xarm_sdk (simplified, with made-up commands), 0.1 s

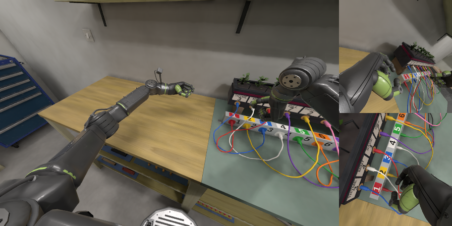R 543 -274 180, 51 40 -76, -20 -81 -56, 9, tips 17 30 107, 18 64 108, 7 43 74, -10 40 66, -21 39 59. L 629 -5 177, -36 -91 -22, -93 38 -1, 9, tips 18 -30 106, 18 -64 108, 6 -43 74, -10 -40 66, -21 -39 59. Base. Camera 106 15 507, 72 15 -68, 20 -98 0
right.set_servo_cartesian([542.9, -274.2, 180.1, -143.5, -19.6, -27.5])
right.set_gripper_position(78)
right.move_thumb(17.0, 29.9, 106.5)
right.move_index(17.6, 64.3, 108.3)
right.move_middle(6.7, 43.2, 73.6)
right.move_ring(-10.2, 40.2, 65.7)
right.move_little(-21.2, 39.3, 59.4)
left.set_servo_cartesian([628.6, -5.4, 176.9, -177.6, -77.5, -114.3])
left.set_gripper_position(81)
left.move_thumb(18.0, -29.8, 105.9)
left.move_index(17.5, -64.3, 107.9)
left.move_middle(5.9, -43.5, 74.0)
left.move_ring(-9.9, -39.9, 66.2)
left.move_little(-21.3, -38.8, 59.3)
base.move(0.0, 0.0, 0.0)

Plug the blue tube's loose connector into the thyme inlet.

right.set_servo_cartesian([504.5, -283.7, 199.6, -143.5, -19.1, -27.5])
right.set_gripper_position(83)
right.move_thumb(16.4, 30.5, 106.5)
right.move_index(17.3, 64.9, 108.3)
right.move_middle(6.7, 44.0, 72.8)
right.move_ring(-10.3, 40.2, 65.5)
right.move_little(-21.4, 39.3, 58.7)
left.set_servo_cartesian([628.5, -5.5, 176.7, -177.4, -77.6, -114.5])
left.set_gripper_position(84)
left.move_index(17.3, -64.1, 107.8)
left.move_middle(5.8, -43.5, 74.0)
left.move_ring(-9.9, -39.8, 66.2)
left.move_little(-21.0, -38.8, 59.3)
base.move(0.2, 0.1, 0.0)
